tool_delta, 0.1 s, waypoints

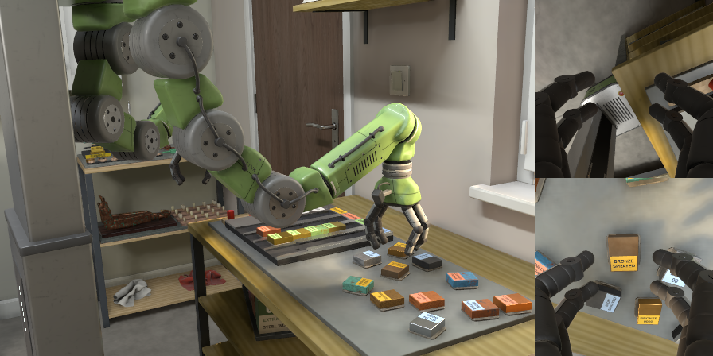R 256 416 1115, 0 100 0, -78 0 62, 57, tips 19 -37 146, 18 37 147, -18 37 147, -18 -37 147. L -236 367 1602, 0 100 0, 100 0 -5, 58, tips 18 38 147, 18 -37 147, -18 -37 147, -18 36 147. Base. Camera 498, -1 23 97, 100 4 0

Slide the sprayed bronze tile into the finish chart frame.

R504499498500500500499t500500500i500500500m500500500r500500500 L494499496500500501501t500500500i500500500m500500500r500500500 B498499499
